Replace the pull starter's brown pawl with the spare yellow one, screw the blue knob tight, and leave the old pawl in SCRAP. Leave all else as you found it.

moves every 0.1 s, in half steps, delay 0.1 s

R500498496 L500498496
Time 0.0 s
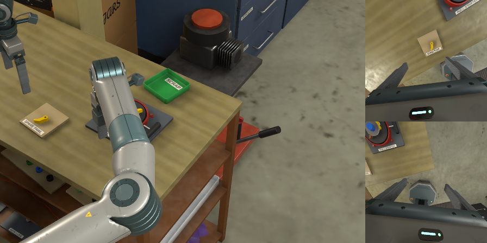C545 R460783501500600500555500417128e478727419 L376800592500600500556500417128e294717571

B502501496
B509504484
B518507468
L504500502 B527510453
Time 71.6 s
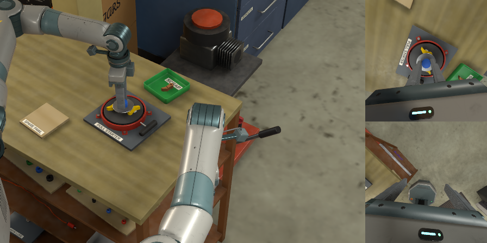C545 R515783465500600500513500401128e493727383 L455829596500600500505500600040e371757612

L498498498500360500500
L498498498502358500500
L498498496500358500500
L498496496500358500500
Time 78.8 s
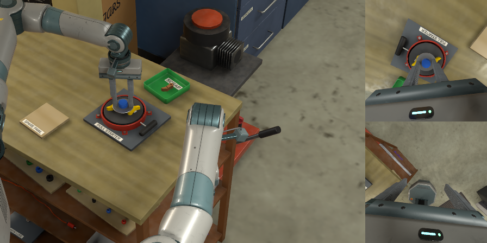C545 R515783465500600500513500401128e493727383 L455830596499600500400499494040e372754612

L498498498500368500500
L496496498500370500500
L498496498500370500500
L498496498500370500500
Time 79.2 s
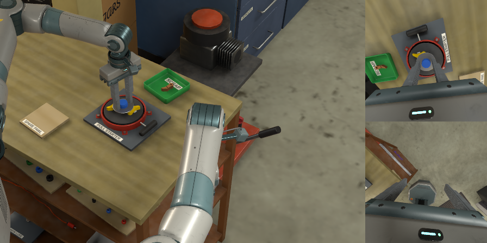C545 R515783465500600500513500401128e493727383 L455830596500600499426499433040e372756612

L498496498500370500500
L498496498500370500500
L498496498500370500500
L498498496500370500500
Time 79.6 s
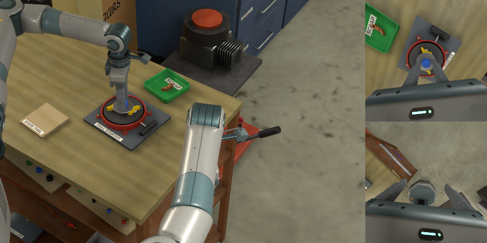C545 R515783465500600500513500401128e493727383 L455830596500600499503499400040e371756612

L496498496500370500500
L496498498500376500500
L496496498500412500500
L498496498500460500460
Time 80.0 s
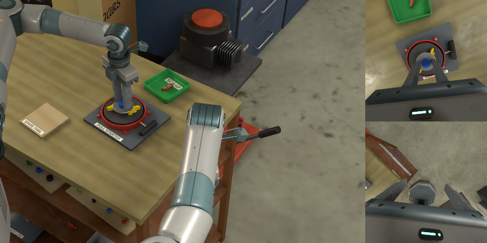C545 R515783465500600500513500401128e493727383 L455830596500600500571500429040e371756612

L498496498500528500500
L498498498500580500500
L498498498500614500500
L498498498500628500500e506494501
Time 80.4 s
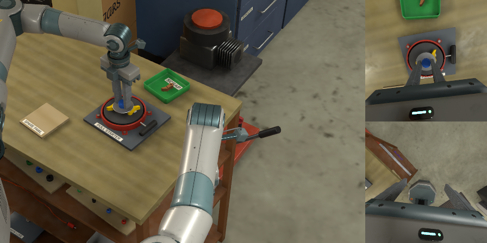C545 R515783465500600500513500401128e493727383 L455830596500600500576500435030e371756612

L498498496500630500500
L498498496500630500500
L498498496500630500500
L498498496500630500500
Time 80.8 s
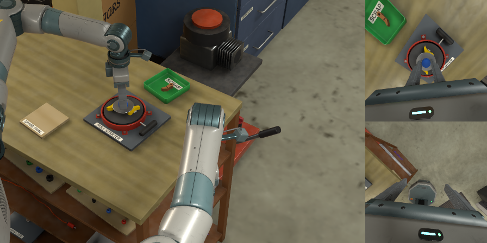C545 R515783465500600500513500401128e493727383 L455830596500600500504500400030e372756612

L498498496500632500500
L498498496500632500500
L498498498500632500500
L498498498500630500500
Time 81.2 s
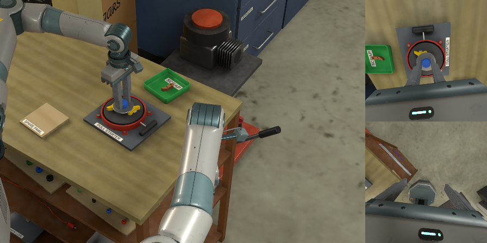C545 R515783465500600500513500401128e493727383 L455830596499600500433500426030e372755612

L498498498500630500500
L498498498500630500500
L498498496500630500500e504498502
L498498496500630500500
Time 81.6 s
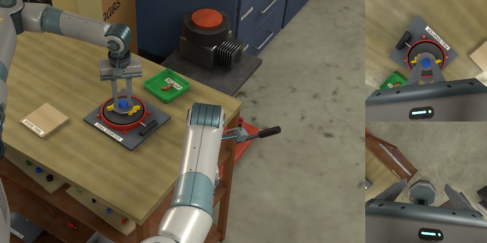C545 R515783465500600500513500401128e493727383 L455830596499600500400499493030e372754612

L498498498500630500500
L498498498500630500500
L498498498500630500500
L498498498500630500500
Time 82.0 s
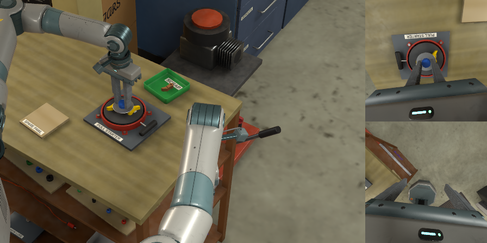C545 R515783465500600500513500401128e493727383 L455830596500600501423499564030e372755612

L498498498500632500500
L498498498500624500500
L498498498500590500500
hold
